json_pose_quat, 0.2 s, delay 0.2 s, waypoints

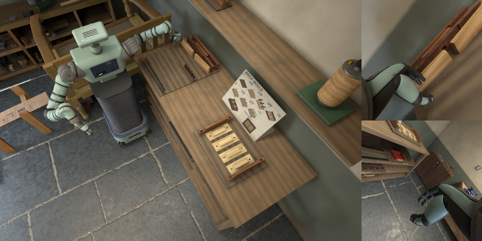R 475 -272 144, 0 0 -100, 94 34 0, 32, tips 13 17 104, 18 62 105, 3 62 105. L -11 659 124, 0 0 -100, 0 -100 0, 36, tips 12 -15 105, 18 -63 105, 3 -64 105. Base. Camera 1315 -55 1388, -43 24 -87, 49 87 0
{"right": {"position": [0.475, -0.272, 0.144], "rotation": [0.002, 0.575, 0.818, 0.001], "gripper": 0.032, "thumb": [0.013, 0.017, 0.104], "index": [0.018, 0.062, 0.105], "middle": [0.003, 0.062, 0.105]}, "left": {"position": [-0.011, 0.659, 0.124], "rotation": [0.001, -1.000, 0.002, -0.002], "gripper": 0.036, "thumb": [0.012, -0.015, 0.105], "index": [0.018, -0.063, 0.105], "middle": [0.003, -0.064, 0.105]}, "base": [0.000, 0.000, 0.000]}

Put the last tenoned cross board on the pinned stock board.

{"right": {"position": [0.475, -0.271, 0.144], "rotation": [0.003, 0.571, 0.821, -0.001], "index": [0.019, 0.063, 0.105]}, "left": {"position": [-0.005, 0.690, 0.124], "rotation": [0.001, -1.000, 0.003, 0.000], "thumb": [0.013, -0.015, 0.105], "middle": [0.003, -0.063, 0.105]}, "base": [0.000, 0.000, -0.001]}
